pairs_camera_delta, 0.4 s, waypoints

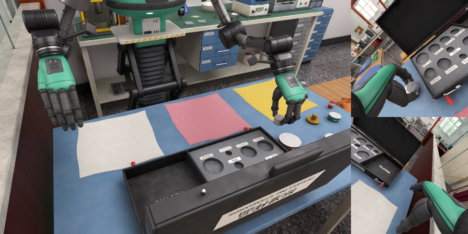R -258 -17 581, 0 79 61, 41 56 -72, 96, tips 15 -12 123, 21 106 124, 4 106 125, -13 107 122, -28 104 102. L 334 0 721, 0 80 61, -36 -57 74, 25, tips 16 -27 124, 24 -67 125, 6 -66 125, -10 -43 56, -22 -42 51. Base. Camera 546, 1 -79 -61

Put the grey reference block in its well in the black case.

R: position x=+0 y=+0 z=+0 thumb thumb_x=+0 thumb_y=+0 thumb_z=+0 | L: position x=+0 y=+0 z=+0 grip=-15 thumb thumb_x=+1 thumb_y=-14 thumb_z=-4 index index_x=-1 index_y=+7 index_z=-2 middle middle_x=+0 middle_y=+7 middle_z=-3 ring ring_x=+0 ring_y=+0 ring_z=+0 little little_x=+1 little_y=+1 little_z=+1 | base forward=+12 left=+0 turn_left=-0.3
